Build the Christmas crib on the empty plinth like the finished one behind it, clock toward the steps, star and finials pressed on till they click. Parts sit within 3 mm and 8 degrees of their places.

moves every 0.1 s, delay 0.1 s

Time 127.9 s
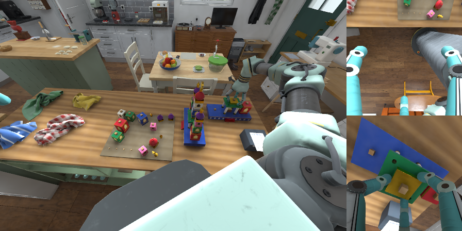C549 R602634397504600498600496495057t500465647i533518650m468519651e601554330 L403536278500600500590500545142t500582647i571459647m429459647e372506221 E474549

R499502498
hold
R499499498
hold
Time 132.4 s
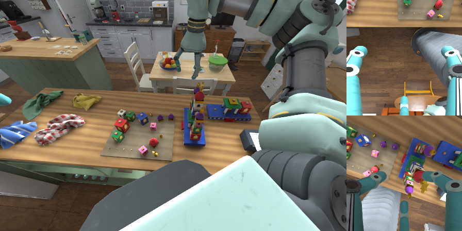C549 R514568370497600503598504479076t500454647i540523646m460523646e579520336 L403536278500600500590500545142t500582647i571459647m429459647e372506221 E474549

R445523482501502502500
R447528482501502502500
R449531483501503502500
R450533484
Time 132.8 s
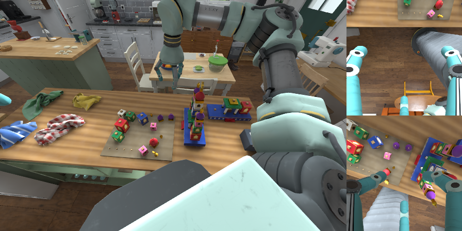C549 R493577364495600504597506477076t500454647i540523646m460523646e566524341 L403536278500600500590500545142t500582647i571459647m429459647e372506221 E474549

R451534484501502501500
R452535484501502502500
R452535484501503502500
R452535484501503502500
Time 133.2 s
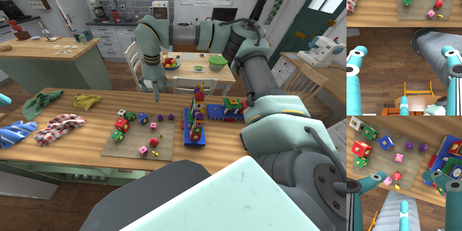C549 R477588359494600504596507474076t500454647i540523646m460523646e550531346 L403536278500600500590500545142t500582647i571459647m429459647e372506221 E474549

R452535484
R452535484501502502500
R452535484501502502500
R452534484501503502500
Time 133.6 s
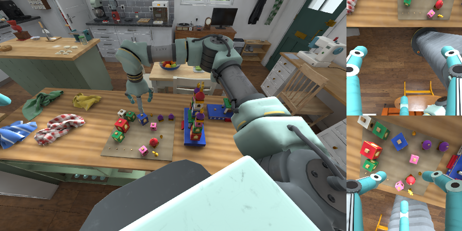C549 R456604352493600505595509471076t500454647i540523646m460523646e533540346 L403536278500600500590500545142t500582647i571459647m429459647e372506221 E474549

R453535485
R453535485502502502500
R453535484502502502500
R453534485502503502500
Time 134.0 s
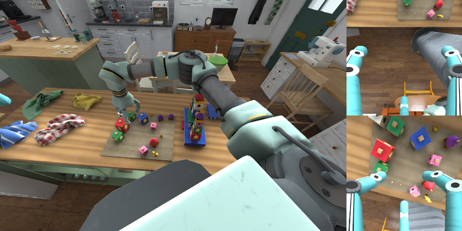C549 R440616347492599506594510468076t500454647i540523646m460523646e515550343 L403536278500600500590500545142t500582647i571459647m429459647e372506221 E474549

R456533485
R461531487501502501500
R467528489501502502500
R474524491
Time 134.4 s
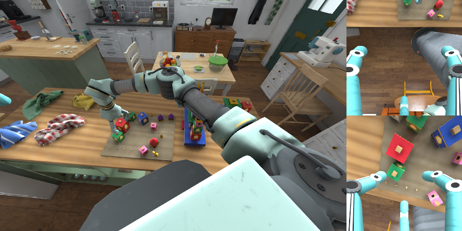C549 R421630342491599508593511465076t500454647i540523646m460523646e499559334 L403536278500600500590500545142t500582647i571459647m429459647e373506221 E474549

R482520493501501501500
R490514495
hold
hold
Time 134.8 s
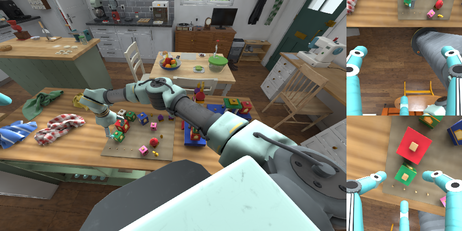C549 R414638339490599509593512464076t500454647i540523646m460523646e490565327 L403536278500600500590500544142t500582647i571459647m429459647e373506222 E474549

hold
R502498500
hold
R502506499
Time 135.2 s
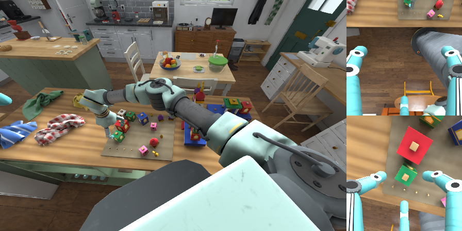C549 R414638339490599509592513464076t500454647i540523646m460523646e490566327 L403536278500600500590500544142t500582647i571459647m429459647e373506222 E474549

R502520499
R503532499
R503535500
R503531499500500501500
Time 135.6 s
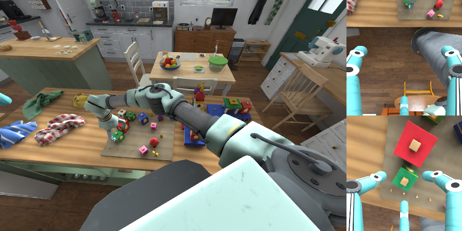C549 R414646340490599509593513464076t500454647i540523646m460523646e489570326 L403536278500600500590500545142t500582647i571459647m429459647e373506222 E474549

R503525499
R503516499
R502507499
R502501499
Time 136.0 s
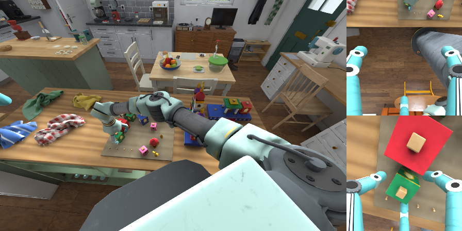C549 R415655340489599509592513464076t500454647i540523646m460523646e488577323 L403536278500600500590500545142t500582647i571459647m429459647e373506222 E474549

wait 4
R504498500
R505498500
hold
hold
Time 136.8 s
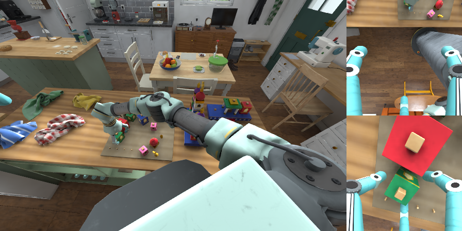C549 R415656340489599509592513464076t500454647i540523646m460523646e489577323 L403536278500600500590500545142t500582647i571459647m429459647e373506222 E474549

hold
R501498498
R500498497
hold
hold
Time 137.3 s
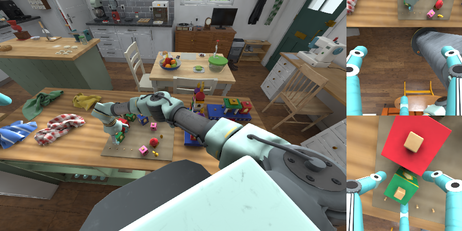C549 R415656340489599509592513464076t500454647i540523646m460523646e489577323 L403536278500600500590500545142t500582647i571459647m429459647e373506222 E474549

hold
Rt500510500i491495500m509495500
Rt500512500i491495502m509495502
Ri491495502m509495502
Ri490494501m510494501
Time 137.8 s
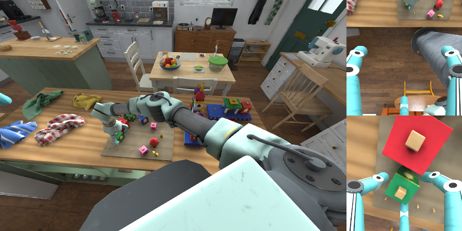C549 R415655339489599509592513464063t500461647i535520647m465520647e489577323 L403536278500600500590500545142t500582647i571459647m429459647e373506222 E474549

Ri489493499m511493499
Ri488493498m512493498
Ri486493497m514493497
Rt500503499i487495497m513495497
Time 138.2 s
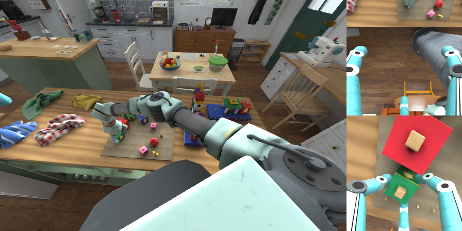C549 R415655339489599509592513464051t500465647i529515648m471515649e489577323 L403536278500600500590500545142t500582647i571459647m429459647e373506222 E474549

Rt500506498
Rt500508498i487497497m513497497
Rt500510498
Rt500511498m513496497
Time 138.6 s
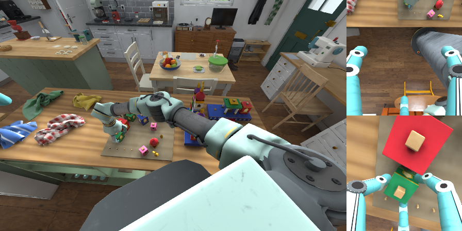C549 R415655339489599509592513464050t500465647i529514649m471514649e489577323 L403536278500600500590500545142t500582647i571459647m429459647e373506222 E474549

hold
R502497499
R503485499
R504469500500502499500
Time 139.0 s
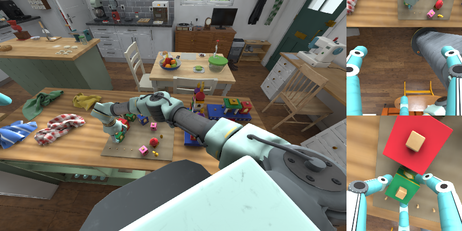C549 R415655339489599509592513464049t500468647i528516649m471516649e489577323 L403536278500600500590500545142t500582647i571459647m429459647e373506222 E474549

R508452501500504500500
R514443502500506500500e515467519
R522440504500508500500e522466522
R529442505500508500500
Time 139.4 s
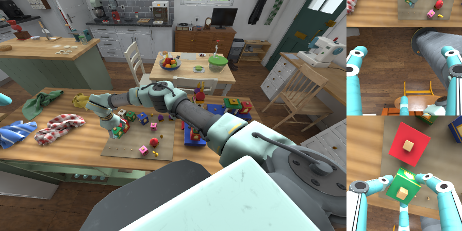C549 R417641340490599510591513460048t500469647i528516649m471516649e493567329 L403536278500600500590500545142t500582647i571459647m429459647e373506222 E474549

R535446508500508500500
R541451509500508499500
R546456510499508499500
R549460511499508499500
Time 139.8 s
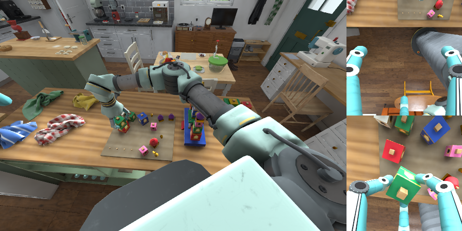C549 R429621343491599511586513451048t500469647i528516649m471516649e505554338 L403536278500600500590500544142t500582647i571459647m429459647e373506222 E474549

R551462512499508500500
R552462512500508500500
R552462511500508500500
R551462511500508499500
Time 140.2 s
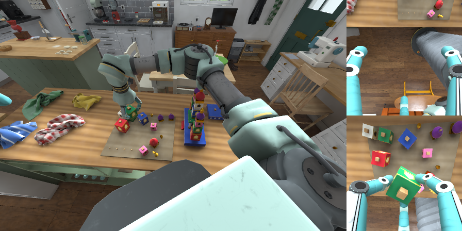C549 R444608347492599511581513443048t500469647i528516649m471516649e522544344 L403536278500600500590500545142t500582647i571459647m429459647e373506221 E474549

R551463511499508499500
R551463512499508499500
R552463512500508500500
R551462512500508500500
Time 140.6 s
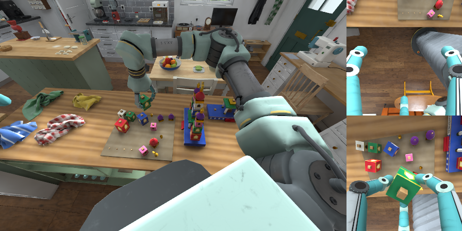C549 R463595352494599512575513435048t500469647i528516649m471516649e540535346 L403536278500600500590500545142t500582647i571459647m429459647e372506221 E474549

R551462512500508500500
R551462511499508499500
R551463511500508499500
R551463511500508499500
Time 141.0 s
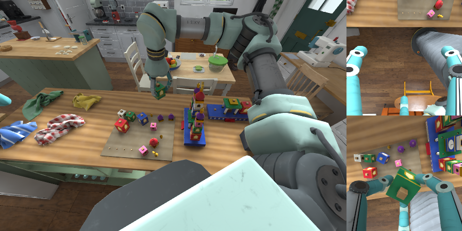C549 R484579357495599512567513427048t500469646i528516649m471516649e557527344 L403536278500600500590500545142t500582647i571459647m429459647e372506221 E474549

R552464512500509500500
R553466512500509500500
R555470513500508500500
R556473513500508499500
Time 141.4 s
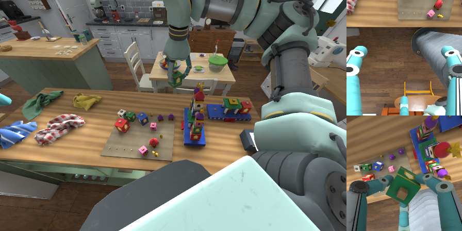C549 R501568362496599513559513421048t500469646i528516649m471516649e573521338 L403536278500600500590500545142t500582647i571459647m429459647e372506221 E474549

R558478513500508499500
R559483513500508499500
R560490514500508500500
R560495514500508500500
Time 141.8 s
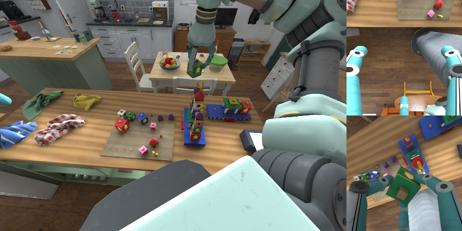C549 R524558368498599513550512414048t500469646i528516649m471516649e587519331 L403536278500600500590500545142t500582647i571459647m429459647e372506221 E474549

R560503514500508500500
R560509514500508499500
R558517513500508499500
R556522513500508499500
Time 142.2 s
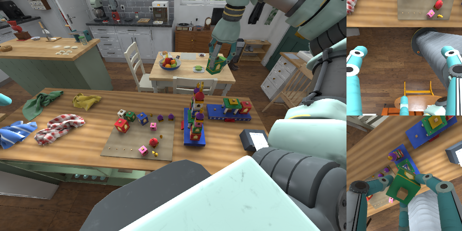C549 R547559374499599512541512409048t500469646i528516649m471516649e600523325 L403536278500600500590500545142t500582647i571459647m429459647e372506221 E474549

R553528512500508499500
R550533511500508500500
R548537510500508500500
R547539510500508500500
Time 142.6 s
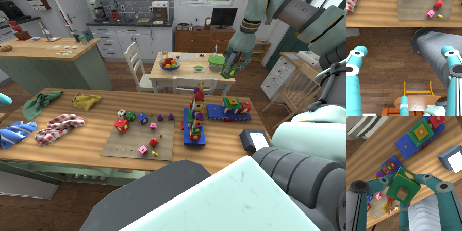C549 R567569379500599512531511406048t500469646i528516649m471516649e609531319 L403536278500600500590500545142t500582647i571459647m429459647e372506221 E474549

R546539510500508499500
R545540510501508499500
R545539509501508499500
R545540509501509500500
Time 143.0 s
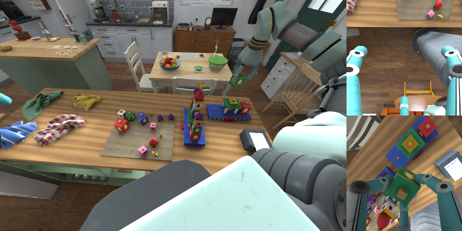C549 R582583383501599511522511403048t500469646i528516649m471516649e615541315 L403536278500600500590500545142t500582647i571459647m429459647e371506221 E474549

R545539510500508500500
R545540510500508500500
R545539510500508500500
R544539509501508500500
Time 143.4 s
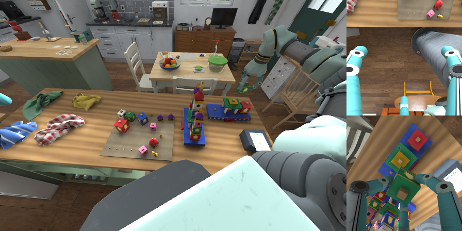C549 R601600389503599511511511401048t500469646i528516649m471516649e617546313 L403536278500600500590500545142t500582647i571459647m429459647e371506222 E474549

R541537509501508499500
R538535508501508499500
R532531507500508499500
R526526505501506500500
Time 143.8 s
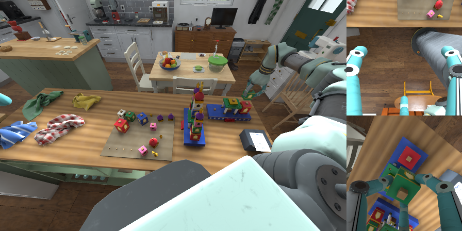C549 R617616393504599511500511401048t500469646i528516649m471516649e616550315 L403536278500600500590500545142t500582647i571459647m429459647e371506221 E474549

R518521503501504500500
R512516501
R506509500
hold
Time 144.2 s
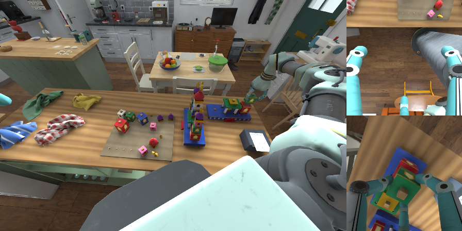C549 R625625395505599511494511401048t500469646i528516649m471516649e613553319 L403536278500600500590500545142t500582647i571459647m429459647e371506221 E474549

hold
hold
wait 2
R498498497
R497497497
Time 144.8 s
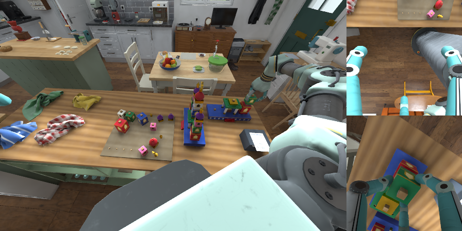C549 R626626395505599511494511401048t500469646i528516649m471516649e612553320 L403536278500600500590500545142t500582647i571459647m429459647e371506221 E474549

R497497497
hold
hold
hold
R500499500498500500500
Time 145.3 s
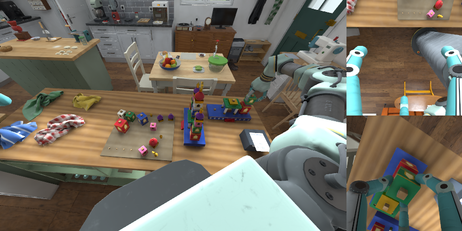C549 R626626395505599511494511401048t500469646i528516649m471516649e613553319 L403536278500600500590500545142t500582647i571459647m429459647e371506221 E474549

R500500501497499501500
R499501501497499501500
R499503499
R499505498
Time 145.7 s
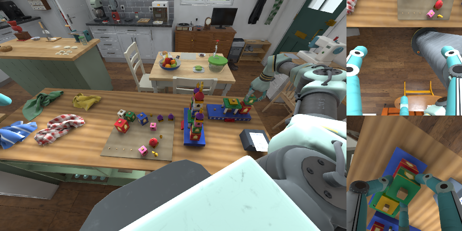C549 R626627395504600508495508400048t500469646i528516649m471516649e610554322 L403536278500600500590500545142t500582647i571459647m429459647e371506221 E474549

R500506497
R500506498
R499504498
hold
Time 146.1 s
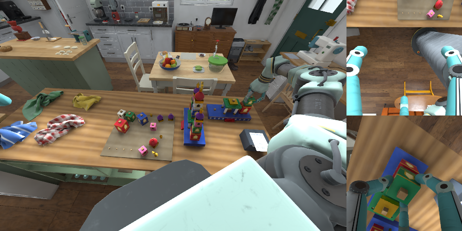C549 R626630395504600508495508400048t500469646i528516649m471516649e609555323 L403536278500600500590500545142t500582647i571459647m429459647e371506221 E474549

hold
R499498498
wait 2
Rt500498500i494497498m507497498
R499496498t500501500i499500500m501500500
R498486498t500499500i501501500m499501500
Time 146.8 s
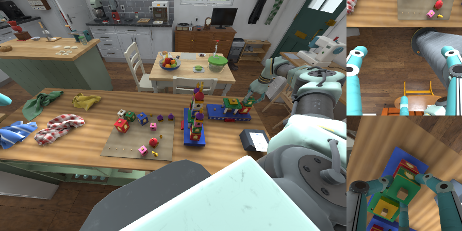C549 R626630395504600508495508400048t500469646i529516649m471516649e609555323 L403536278500600500590500545142t500582647i571459647m429459647e371506221 E474549

R496473498t500498500i502502500m497502500
R490458497500499500500t500496500i503502500m497502500
R482449495500497500500t500492500i507505498m492505498
R471446494500495500500t500486500i511507498m489507498e506478492
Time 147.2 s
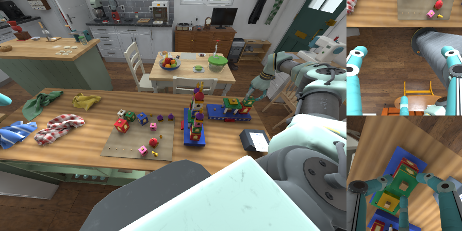C549 R624623395504600508495508400054t500466647i531517649m469517650e611552321 L403536278500600500590500545142t500582647i571459647m429459647e371506221 E474549

R463448494500494500500t500490500i509505498m492506498
R456453494500494500500t500495500i505503499
R452458493500493500500i501501499m500501499
R448462493500493500500i499500499
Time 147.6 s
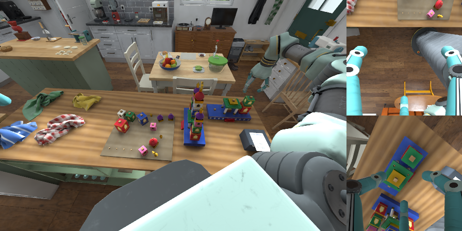C549 R612604394503600509502508400076t500454647i540523647m459523648e614545318 L403536278500600500590500545142t500582647i571459647m429459647e371506222 E474549

R447463492500493500500
R446464492500494501500
R446464492501494501500
R446465492501493501500
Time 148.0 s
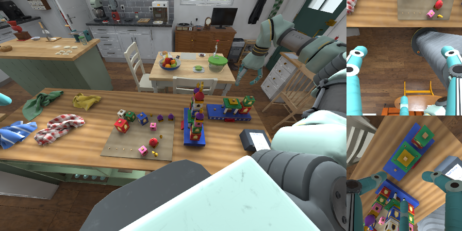C549 R593590391503600509511509401075t500455647i539523647m460523647e612540318 L403536278500600500590500545142t500582647i571459647m429459647e371506221 E474549

R446465492500493501500
R446466492500493501500
R445467492500494501500
R444470492500494500500e472474515
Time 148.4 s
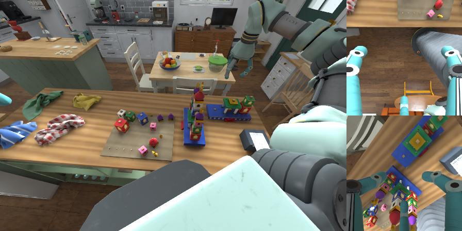C549 R575579389501599510518510402075t500455647i539523646m460523647e606533322 L403536278500600500590500545142t500582647i571459647m429459647e372506222 E474549

R442473492500494500500e470476515
R440477492500493501500
R439482491500493501500
R438487492501493501500
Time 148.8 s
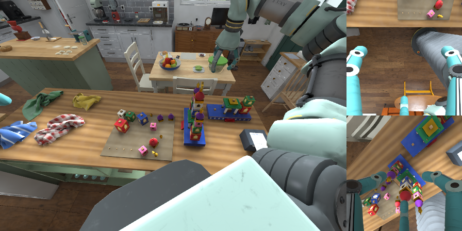C549 R551568386500599510527510404075t500455647i539523646m460523647e597525328 L403536278500600500590500545142t500582647i571459647m429459647e372506221 E474549

R438493492501493501500
R438499491501493501500
R439505491500494501500
R440513491500494501500
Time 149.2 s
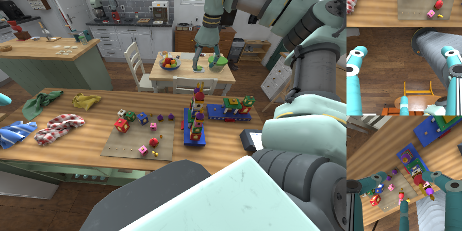C549 R528565384498599511536511407075t500455647i539523646m460523647e584521334 L403536278500600500590500545142t500582647i571459647m429459647e372506221 E474549

R442520492500494501500
R446528493501493501500
R449534493501493501500
R453539493500493501500
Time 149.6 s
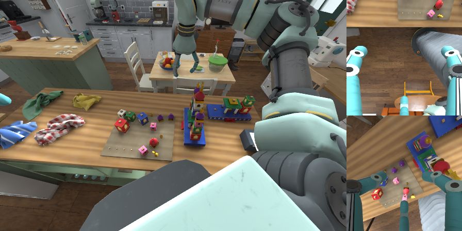C549 R506572381497599511543511410075t500455647i539523646m460523647e570523340 L403536278500600500590500545142t500582647i571459647m429459647e372506221 E474549

R456542494500493501500
R458544494501494501500
R459546494501494501500
R459546494501493501500
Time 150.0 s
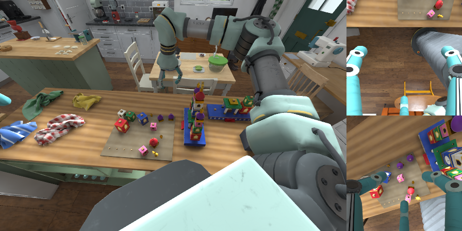C549 R489588379495599511551512415075t500455647i539523646m460523647e557531345 L403536278500600500590500545142t500582647i571459647m429459647e372506221 E474549

R459546494500493501500
R459546494500493501500
R460546494500494501500
R460546494501494501500
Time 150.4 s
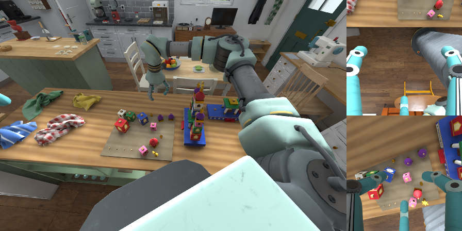C549 R473606377494599510558512419075t500455647i539523646m460523647e544542347 L403536278500600500590500545142t500582647i571459647m429459647e372506221 E474549

R460545494501494501500
R462544494501493501500
R465542495501493501500
R470538496501493501500
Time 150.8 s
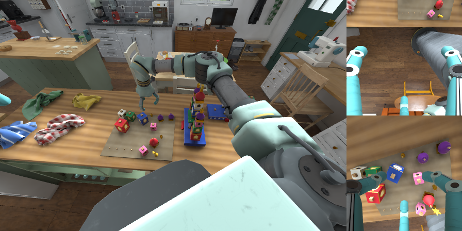C549 R460621375493599510563512423075t500455647i539523646m460523647e529553346 L403536278500600500590500545142t500582647i571459647m429459647e372506221 E474549

R476534496501494501500
R483527497
R490521498
R496512499500500501500
